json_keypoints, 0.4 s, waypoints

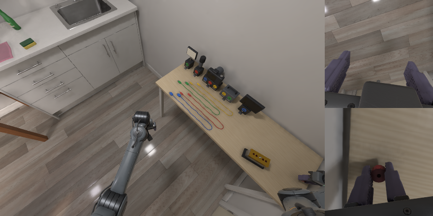R -11 -801 38, 0 -1 -100, 66 75 -1, 23. L 462 36 85, 0 0 -100, 0 -100 0, 94. Base. Camera 220 -13 878, 42 -9 -90, -22 -98 0
{"right": {"points": [-10.9, -800.3, 158.5, -25.3, -817.5, 38.6, 3.4, -784.9, 38.3]}, "left": {"points": [461.9, 35.5, 204.7, 461.9, -21.4, 84.7, 461.9, 92.6, 84.7]}, "base": [0.0, 0.0, 0.000]}

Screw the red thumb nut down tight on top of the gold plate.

{"right": {"points": [9.9, -773.2, 221.2, 6.7, -782.9, 101.2, 14.0, -764.3, 101.2]}, "left": {"points": [462.0, 35.2, 204.8, 462.0, -21.8, 84.8, 462.0, 92.2, 84.8]}}
